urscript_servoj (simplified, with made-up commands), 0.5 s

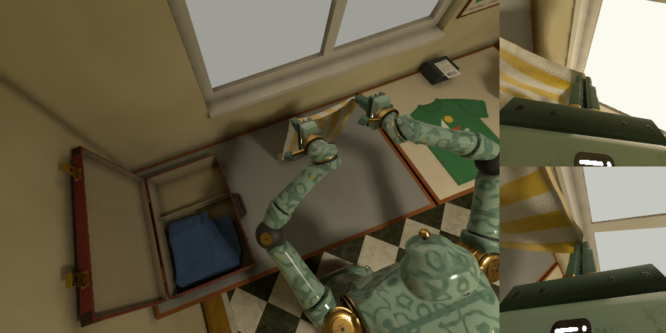R joints 143 29 -100 87 -142 75 -43, 747 -140 391, 93 1 -37, 37 1 93, 3. L joints 121 22 -66 85 70 -99 -5, 745 113 394, 93 -1 -38, 38 0 93, 3. Torso joints 142. Base. Camera 324 379 1110, 41 -8 -91, -34 -94 -7
right: servoj([2.4934, 0.5018, -1.7437, 1.5124, -2.4843, 1.3079, -0.7570])
right: rq_move(249)
left: servoj([2.1032, 0.3801, -1.1434, 1.4763, 1.2192, -1.7286, -0.0899])
left: rq_move(249)
set_torso([0.142])
set_base([0.000, 0.000, 0.0000])

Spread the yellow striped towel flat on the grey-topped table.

right: servoj([2.5419, 0.5763, -1.7640, 1.7239, -2.3604, 1.4847, -0.7790])
right: rq_move(255)
left: servoj([2.1161, 0.4587, -1.1840, 1.6909, 1.5499, -1.9903, 0.1655])
left: rq_move(255)
set_base([0.000, 0.000, -0.0004])
